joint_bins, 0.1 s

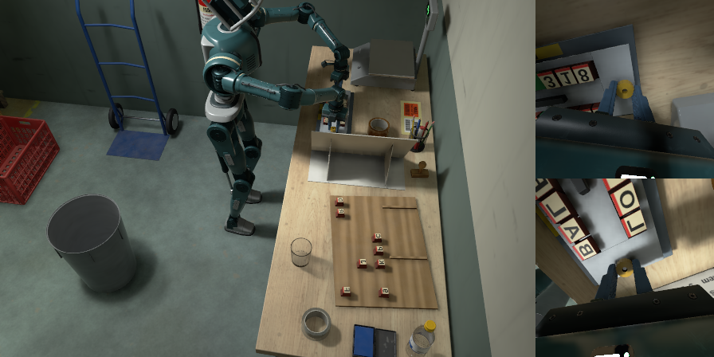R joints 94 23 -118 79 -81 64 -24, 523 -124 52, 1 1 -100, 98 -22 1, 26. L joints 83 32 -101 81 87 -75 25, 524 169 52, 0 0 -100, 41 91 0, 26. Torso joints 499. Base. Camera 520 -1734 1560, -13 64 -76, 99 17 -3

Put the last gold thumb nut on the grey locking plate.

130 127 127 128 130 128 168 0 131 128 126 128 130 129 86 0 126 128 128 128
